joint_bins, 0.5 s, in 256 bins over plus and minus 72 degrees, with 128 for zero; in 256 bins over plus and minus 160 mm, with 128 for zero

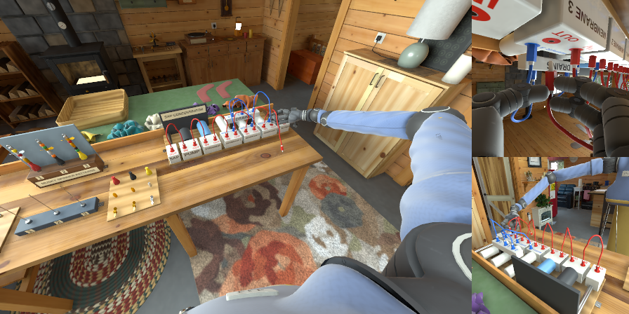R joints 74 59 -106 64 14 42 -7, 993 -511 143, 63 73 -28, -76 65 0, 3, tips 0 -13 160, 15 14 162, -15 10 159. Torso joints 757. Base. Head -16 46. Camera 122 -19 761, 67 -19 -72, -28 -96 0

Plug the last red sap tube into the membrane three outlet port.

128 128 128 128 128 128 128 0 128 128 128 128 128 128 128 128 128 128 128 128 128 128 128
